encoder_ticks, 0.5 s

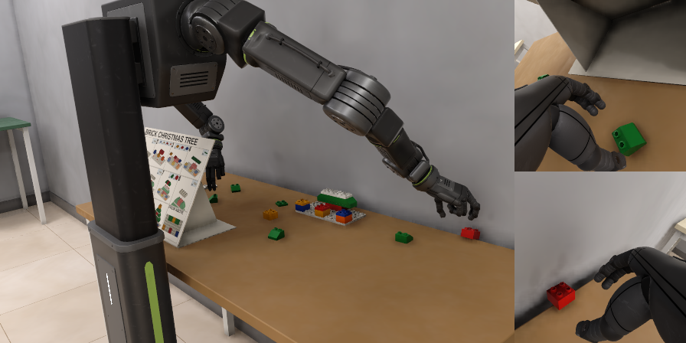R joints 31 56 -65 79 6 -52 130, 532 -442 78, 38 9 -92, 41 -91 8, 49, tips 12 8 105, 20 71 105, 6 70 106, -8 34 55, -18 33 50. L joints 66 60 -119 84 128 -53 -127, 329 320 61, 0 0 -100, 56 83 0, 56, tips 12 -5 104, 20 -74 105, 6 -74 106, -9 -34 56, -18 -33 50. Torso joints 849. Base. Camera -491 -1044 506, 58 78 -25, 79 -61 -8
2399,2684,1308,2951,2119,1459,3532,49,12,8,105,20,71,105,6,70,106,-8,34,55,-18,33,50,2802,2735,690,3005,3501,1446,603,56,12,-5,104,20,-74,105,6,-74,106,-9,-34,56,-18,-33,50,849,0,0,2048

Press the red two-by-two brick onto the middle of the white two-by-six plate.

2401,2579,1371,2847,2105,1367,3687,50,13,8,105,20,71,105,6,70,106,-9,34,56,-18,33,50,2803,2735,690,3005,3501,1446,604,56,12,-5,104,20,-74,105,6,-73,106,-9,-34,56,-18,-33,50,849,0,0,2048
